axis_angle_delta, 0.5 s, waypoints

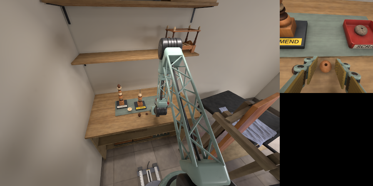R 759 -141 52, 63 -12 -77, -19 -98 0, 53. Base. Camera 64 191 934, 76 -17 -63, -22 -98 0

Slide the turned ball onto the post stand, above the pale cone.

position: 0.4 -0.1 -1.9; rotation: -0.24 0.82 -0.53 0.2
base: 0.0 0.0 0.0
